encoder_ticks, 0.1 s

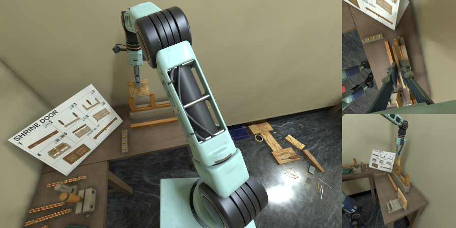R joints -30 47 -11 62 15 74 98, 578 291 304, -7 10 -99, 98 18 -6, 10. Torso joints 425. Base. Camera -6 133 793, 60 -2 -80, -3 -100 0
1702,2583,1928,2756,2219,2886,3165,10,425,0,0,2048

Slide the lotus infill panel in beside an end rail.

1702,2585,1929,2762,2219,2878,3164,0,425,0,0,2048
